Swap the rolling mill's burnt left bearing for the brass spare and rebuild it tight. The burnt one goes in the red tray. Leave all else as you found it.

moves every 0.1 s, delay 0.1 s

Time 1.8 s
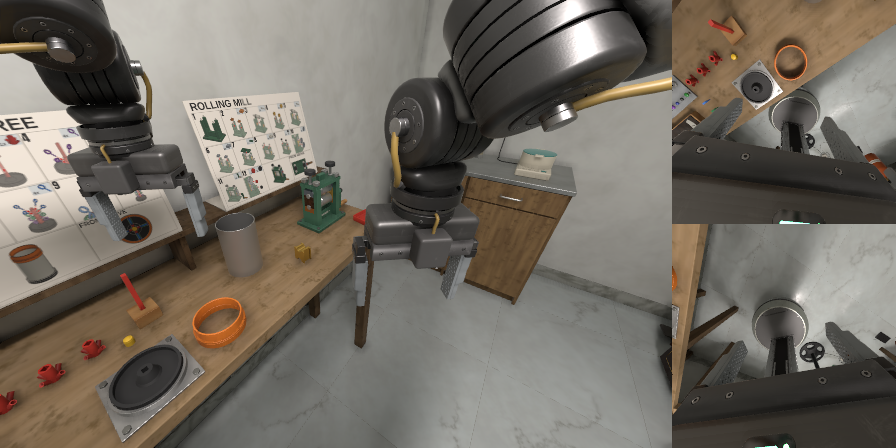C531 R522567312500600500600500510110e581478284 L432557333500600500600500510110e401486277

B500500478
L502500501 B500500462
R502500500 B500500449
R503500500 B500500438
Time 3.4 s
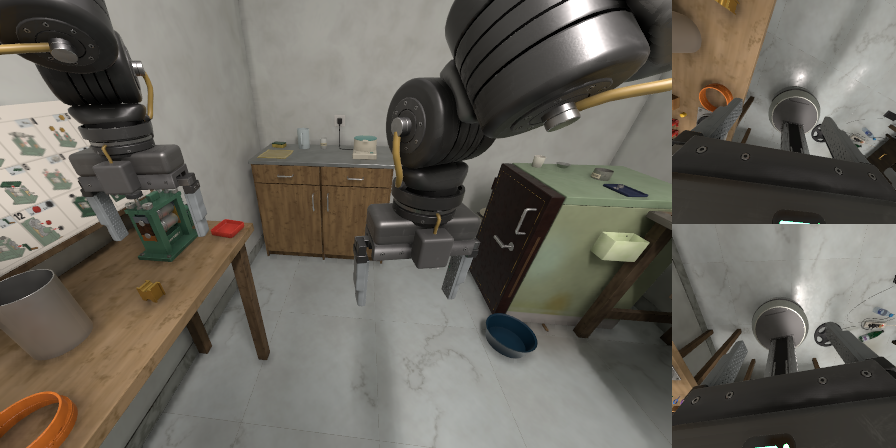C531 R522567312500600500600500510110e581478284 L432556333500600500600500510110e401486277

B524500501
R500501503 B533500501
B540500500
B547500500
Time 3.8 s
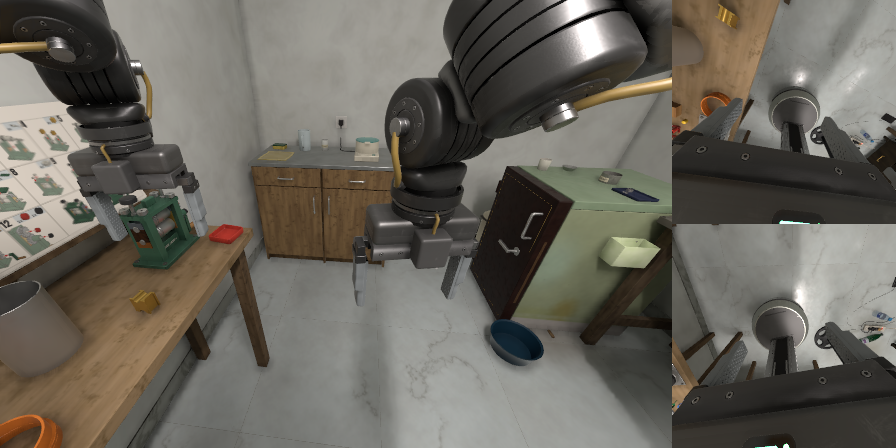C531 R522567312500600500600500510110e581478283 L432556333500600500600500510110e401486275

B554500500
B559500500
B564500500
B569500500
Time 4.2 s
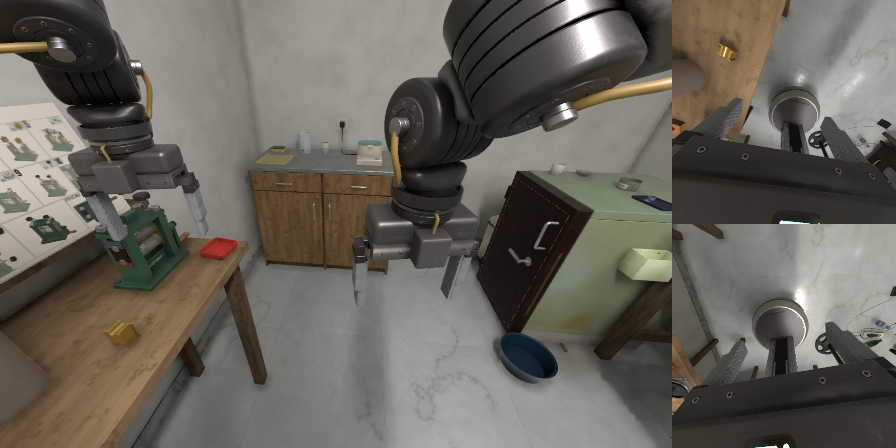C531 R522567312500600500600500510110e581478282 L432556333500600500600500510110e401486274

B572500500
B573500500
B574500500
B573500500
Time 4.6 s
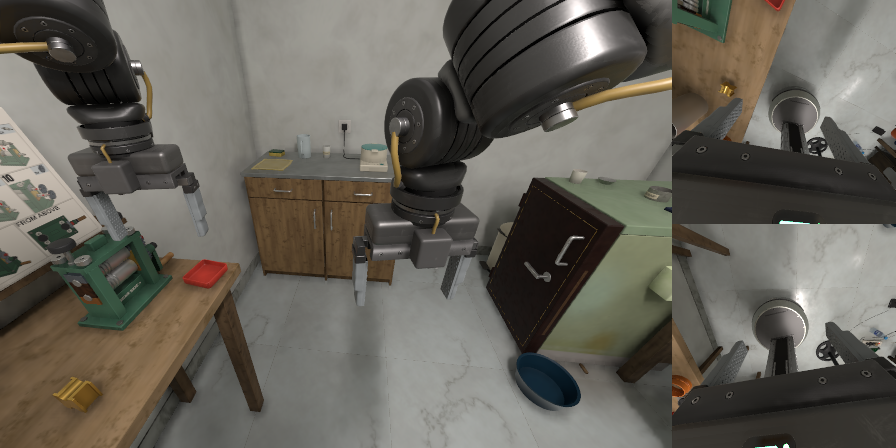C531 R522567312500600500600500510110e581478280 L432557333500600500600500510110e401486273

L500500500 B571500500
B568500500
B566500500
B560500500
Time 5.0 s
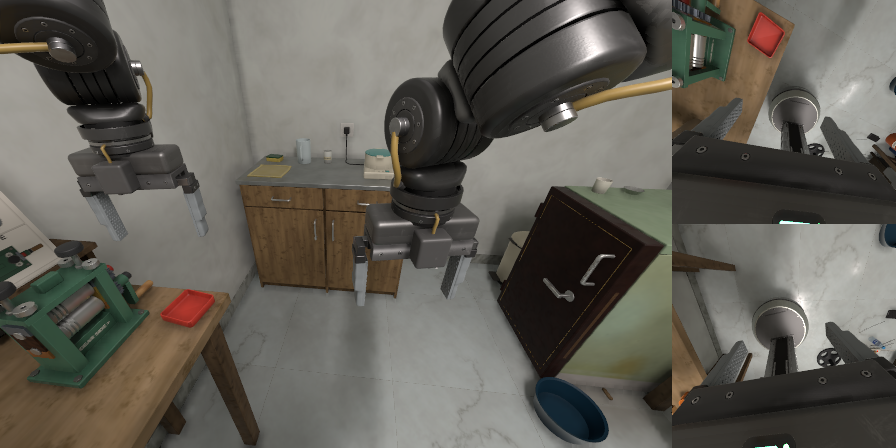C531 R522567312500600500600500510110e581478281 L432557333500600500600500510110e401486273

B554500500
B547500500
B540500500
B532500500
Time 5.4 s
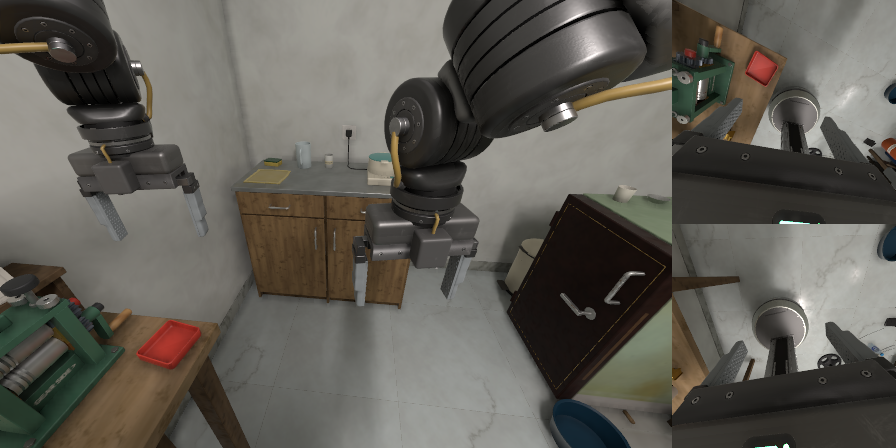C531 R522567312500600500600500510110e581478284 L432557333500600500600500510110e401486276

B523500500
B515500500
hold
B501500503
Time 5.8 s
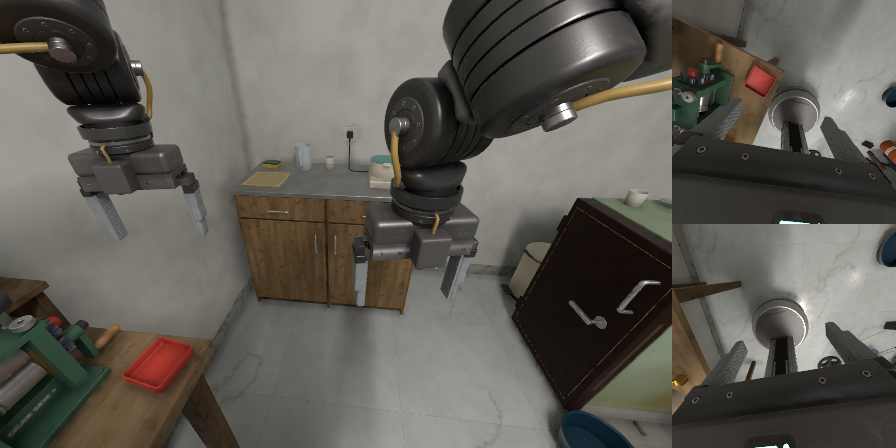C531 R522567312500600500600500510110e581478283 L432557333500600500600500510110e401486276

B499500510
B500500519
B500500528
L498501501 B500500535
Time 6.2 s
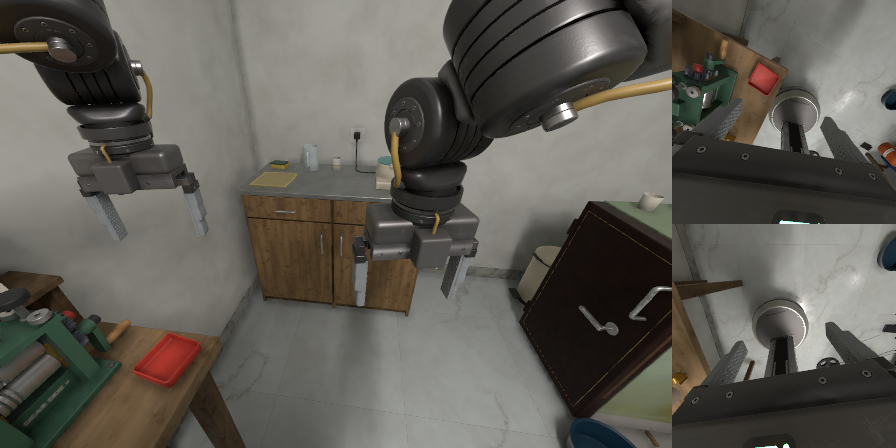C531 R522567312500600500600500510110e581478284 L432556333500600500600500510110e401486277

R499500500 B500500542
L499499498 B500500549
B500500556
R499500500 L499500499 B500500562
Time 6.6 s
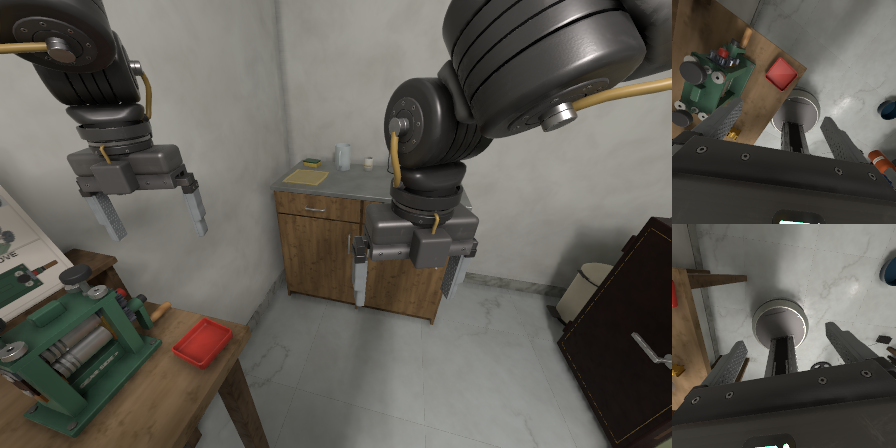C531 R522567312500600500600500510110e580478285 L432556333500600500600500510110e400486277

B500500566
B500500571
B500500576
B500500580
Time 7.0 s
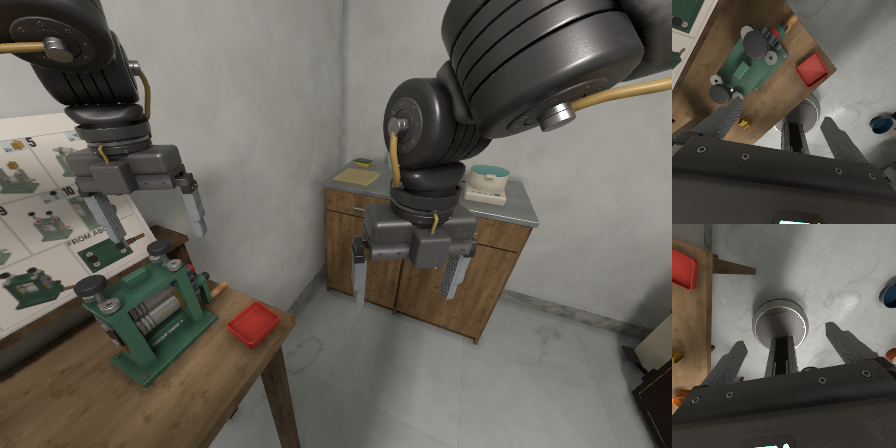C531 R522567312500600500600500510110e582478282 L432557333500600500600500510110e402486279

B500500583
B500500586
B500500586
B500500586
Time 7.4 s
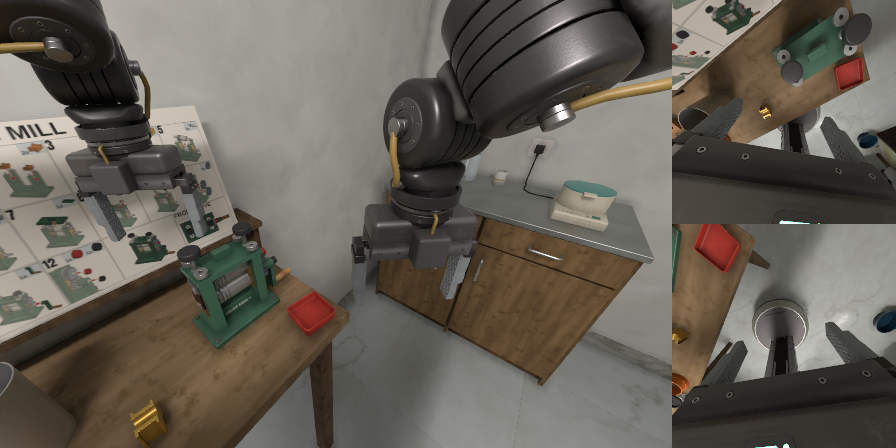C531 R522567312500600500600500510110e583478282 L432557333500600500600500510110e402486280

B500500587
B500500586
B500500585
B500500582
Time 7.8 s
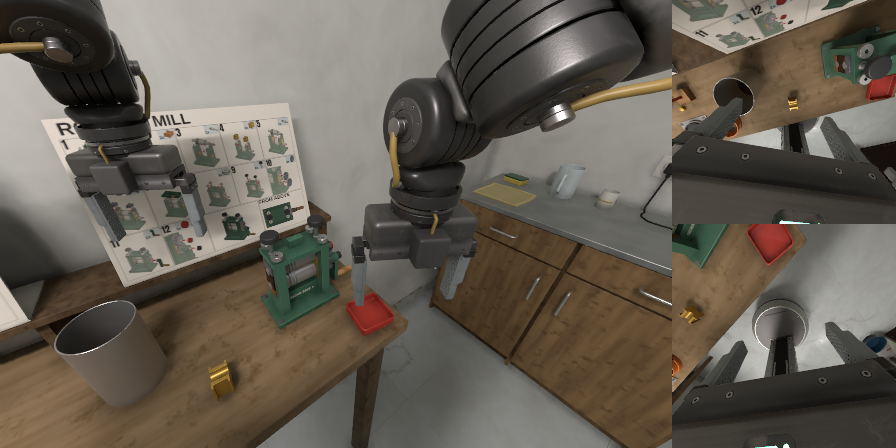C531 R522567312500600500600500510110e582478282 L432557333500600500600500510110e402486279

B500500580
B500500575
B500500571
B500500567
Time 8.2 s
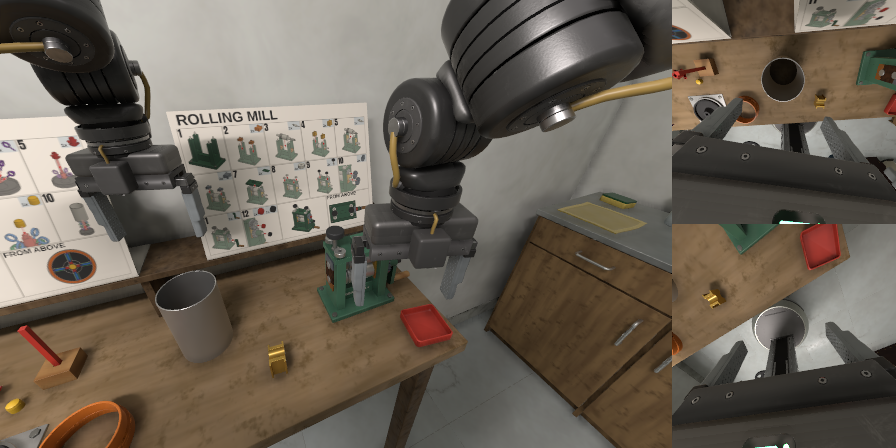C531 R522567312500600500600500510110e582478282 L432557333500600500600500510110e402486279

B500500560
B500500554
B500500548
B500500541
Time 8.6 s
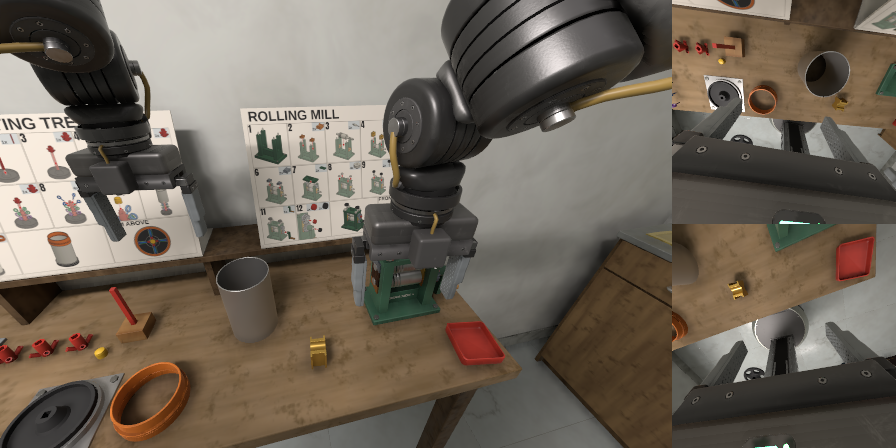C531 R522567312500600500600500510110e582478283 L432557333500600500600500510110e402486278

B500500534
B500500527
R501500500 L501500501 B500500518
B500500510
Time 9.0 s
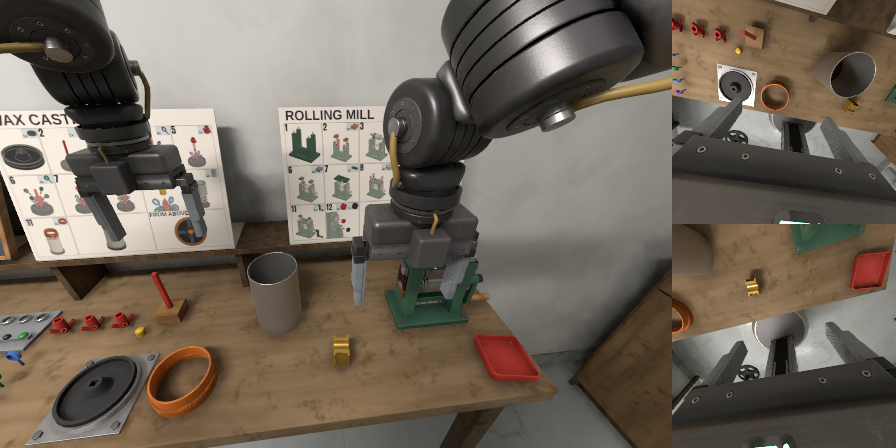C531 R522567312500600500600500510110e581478284 L432557333500600500600500510110e401486277

R502500500 L502500501
hold
hold
hold
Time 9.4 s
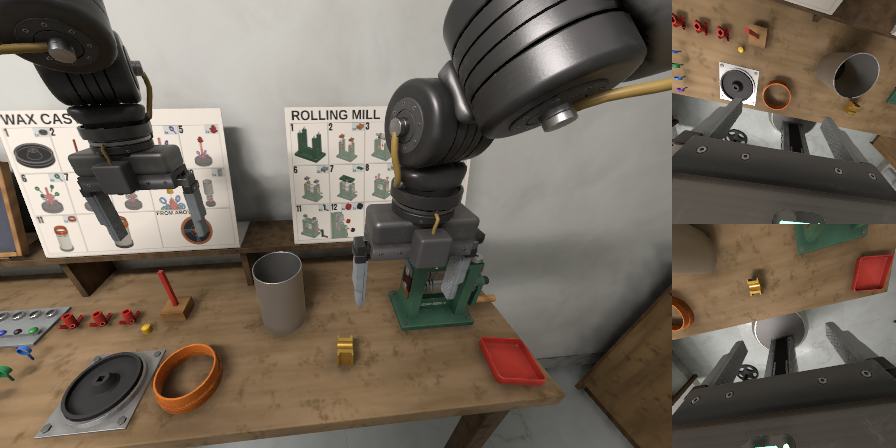C531 R522567312500600500600500510110e581478284 L432557333500600500600500510110e401486277

hold
R501499504500505500460e503504506
R503498509500511500460e505507512
R505498513500526500460
R506498514500541500460
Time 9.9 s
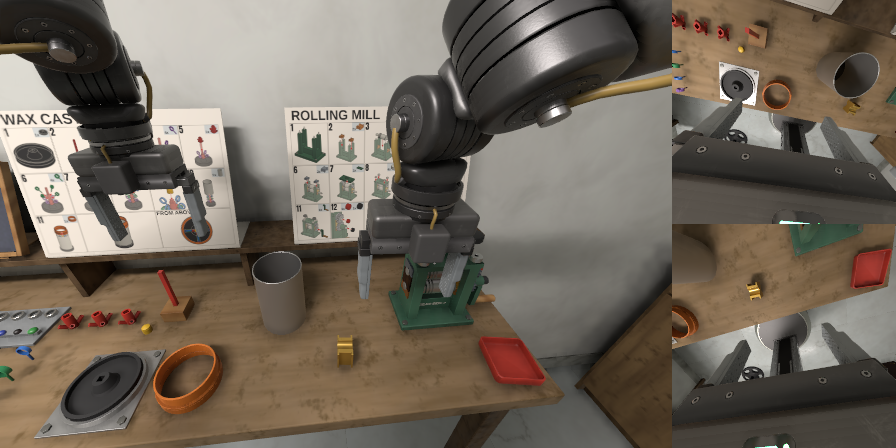C531 R523567314500600500600500500093e582479287 L432557333500600500600500510110e401486277

R505498513500554500469
R504497512500560500500
R505497513500563500500e501504506
R505498513500563500500
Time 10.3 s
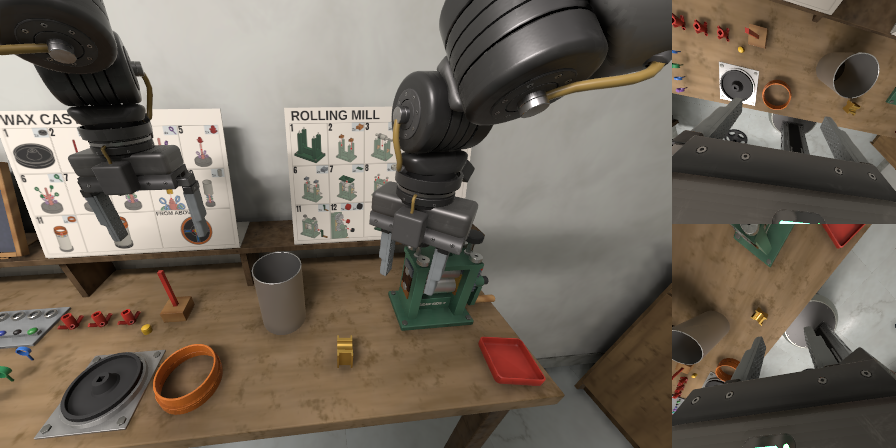C531 R525566319500600500575500434055e583482290 L432557333500600500600500510110e401486277

R505498513500564499500
R505498512500564499500
R505497513500563500500
R505498513501563500500e501505506
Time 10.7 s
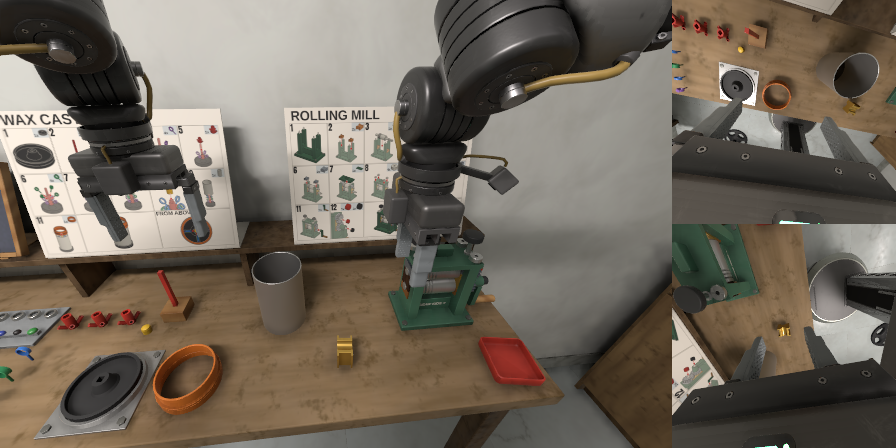C531 R527565324500600499499499400055e584484293 L432557333500600500600500510110e401486277

R504497513501563500500e499504505
R505498512500564499500e499504506
R504497512500564500500e499503505
R505498513500564500500e499503505
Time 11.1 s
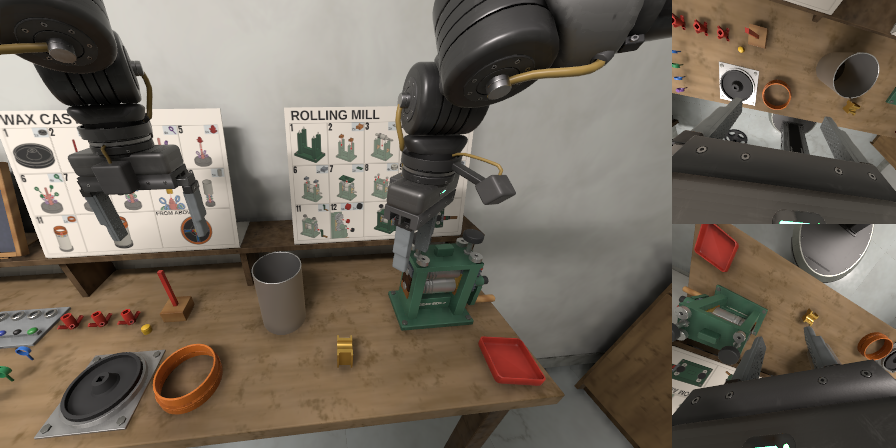C531 R529564330500600500417500444055e584487297 L432557333500600500600500510110e401486277

R505497513500564500500
R505498512500564499500e498504506
R504498512500563499500e497502504
R504498513501563499500e495498499
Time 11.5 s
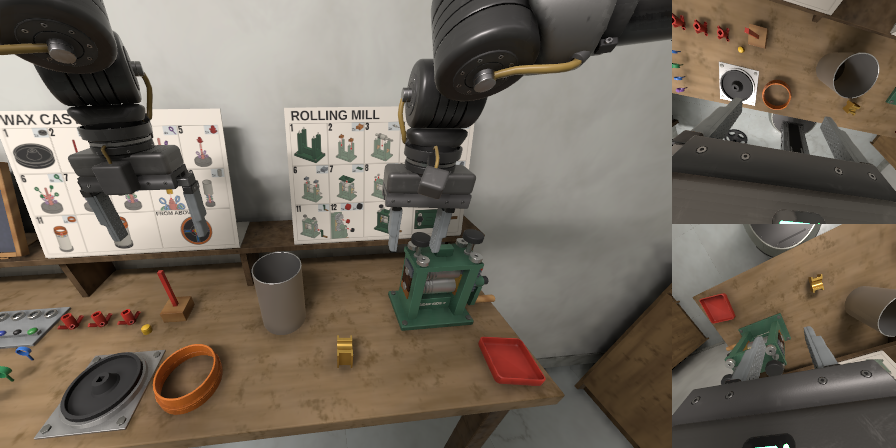C531 R530563334500600499401500516055e584488298 L432557333500600500600500510110e401486277

R504497513501563500500e497500501
R505497512500564500500e496498498
R505497512500564500500e496501501
R505498513500563500500e495500501
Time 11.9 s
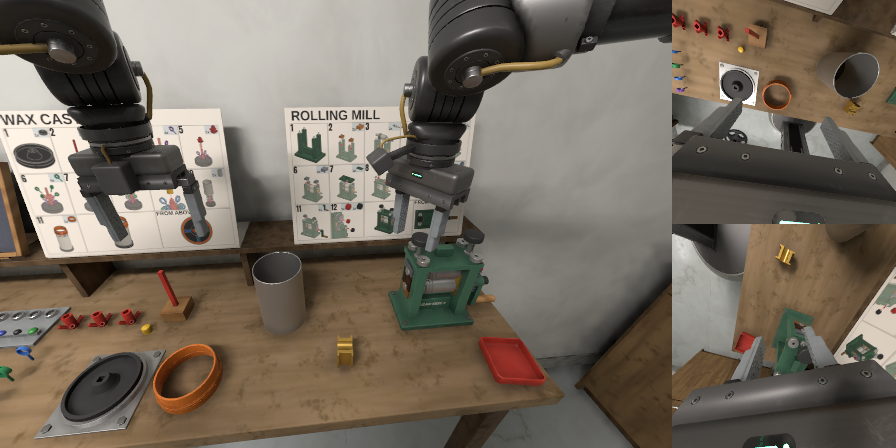C531 R532562339500600499447500585055e582488299 L432557333500600500600500510110e401486277

R505498513500563500500e496501503
R505497513500564500500e496501503
R505497512500564499500e494501503
R505498513500564499500e494501503
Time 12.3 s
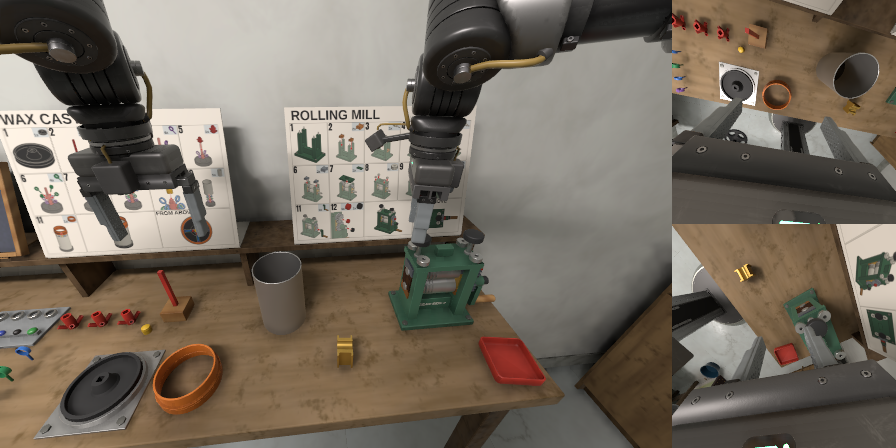C531 R534561345500600500540500592055e580488300 L432557333500600500600500510110e401486277

R504498513500563500500e494500502
R504498513501563500500e495502503
R505497513501560500500e494501502
R506497513500552500500e493502504
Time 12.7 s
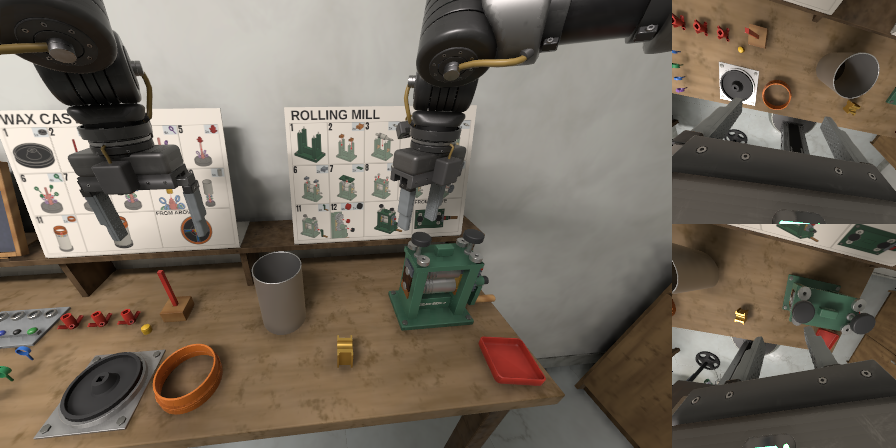C531 R536560349500600500591500541055e578488300 L432557333500600500600500510110e401486277

R505497513500537500500e494502505
R504498511500522500500
R503499507500509500500
R502500503500503500500
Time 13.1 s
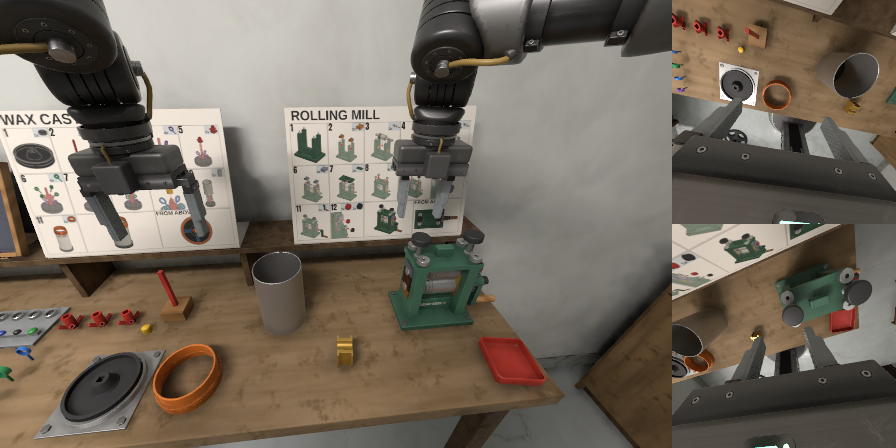C531 R538559354500600500600500496055e576489302 L432557333500600500600500510110e401486277

hold
hold
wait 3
R501502500500501500493
R504506501500502500500
